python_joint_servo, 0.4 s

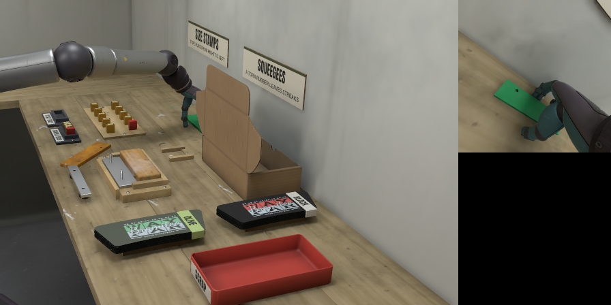R joints -6 80 65 43 -88 49 39, 754 333 14, 1 0 -100, 96 29 1, 69, tips 15 5 124, 23 89 125, 6 89 125, -10 40 66, -21 39 60. Torso joints 605. Base. Camera 595 -1458 631, 14 92 -37, 99 -13 4
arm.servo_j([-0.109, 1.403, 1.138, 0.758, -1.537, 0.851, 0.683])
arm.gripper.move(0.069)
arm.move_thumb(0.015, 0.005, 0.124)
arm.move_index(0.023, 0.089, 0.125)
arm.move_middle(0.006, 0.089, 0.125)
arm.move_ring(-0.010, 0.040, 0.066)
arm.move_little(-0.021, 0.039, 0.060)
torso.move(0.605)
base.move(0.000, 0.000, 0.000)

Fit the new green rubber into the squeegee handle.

arm.servo_j([-0.110, 1.404, 1.138, 0.757, -1.536, 0.851, 0.682])
arm.gripper.move(0.055)
arm.move_thumb(0.015, 0.012, 0.124)
arm.move_index(0.023, 0.081, 0.125)
arm.move_middle(0.006, 0.081, 0.125)
arm.move_little(-0.021, 0.039, 0.059)
